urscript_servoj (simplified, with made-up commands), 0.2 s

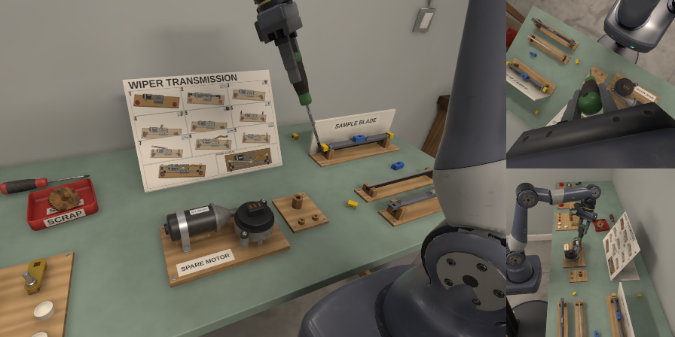R joints -14 26 64 -14 110 -36, 453 44 1208, -29 -30 -91, -73 68 1, 33. Torso joints 550. Base. Camera -22 348 1359, 75 -35 -56, -40 -92 4
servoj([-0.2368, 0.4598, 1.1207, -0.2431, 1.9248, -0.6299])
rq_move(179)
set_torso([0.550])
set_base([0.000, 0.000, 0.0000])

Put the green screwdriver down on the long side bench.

servoj([-0.2004, 0.5109, 1.1134, -0.4095, 1.8983, -0.8584])
rq_move(200)
set_base([0.000, 0.000, 0.0001])
